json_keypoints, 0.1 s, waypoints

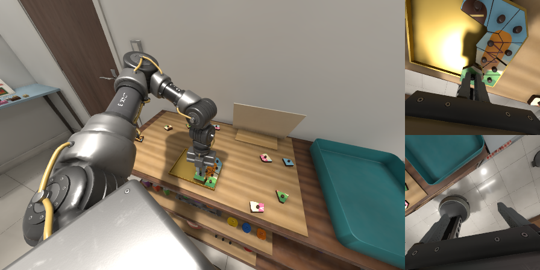R 421 -426 321, 0 0 -100, 0 -100 0, 110. L 377 290 63, -11 -5 -99, 43 -90 0, 10. Base. Head 41 39. Camera 115 55 567, 59 50 -64, 65 -76 0
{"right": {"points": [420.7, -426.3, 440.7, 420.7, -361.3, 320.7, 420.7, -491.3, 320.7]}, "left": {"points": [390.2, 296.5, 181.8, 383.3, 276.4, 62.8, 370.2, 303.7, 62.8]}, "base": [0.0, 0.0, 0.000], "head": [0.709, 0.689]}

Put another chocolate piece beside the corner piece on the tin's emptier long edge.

{"right": {"points": [421.7, -425.7, 440.3, 421.7, -360.6, 320.3, 421.7, -490.6, 320.3]}, "left": {"points": [389.9, 291.9, 164.5, 382.3, 272.9, 45.4, 370.0, 297.7, 45.5]}, "head": [0.700, 0.690]}
